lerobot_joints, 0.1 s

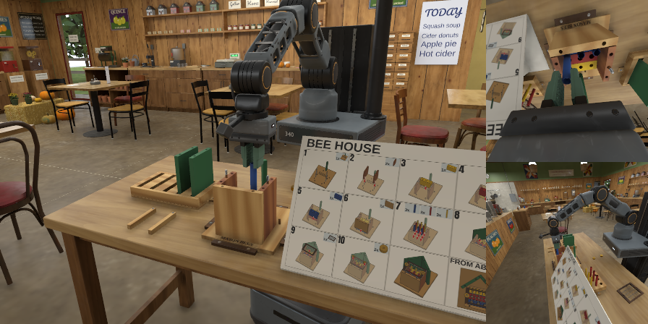R joints -12 50 70 0 60 -2, 620 117 213, 0 0 -100, 23 -97 0, 15. Torso joints 578. Base. Camera 1210 562 468, -74 -59 -33, -62 78 -3
{"j1.pos": -11.8, "j2.pos": 49.9, "j3.pos": 69.8, "j4.pos": 0.0, "j5.pos": 60.4, "j6.pos": -1.6, "grip.pos": 16, "t1.pos": 577.8, "forward.pos": 0.0, "left.pos": 0.0, "turn_left.pos": 0.0}

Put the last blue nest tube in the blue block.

{"j1.pos": -11.7, "j2.pos": 50.1, "j3.pos": 70.1, "j4.pos": 0.2, "j5.pos": 59.8, "j6.pos": -2.0, "grip.pos": 14, "t1.pos": 577.8, "forward.pos": 0.0, "left.pos": 0.0, "turn_left.pos": 0.0}
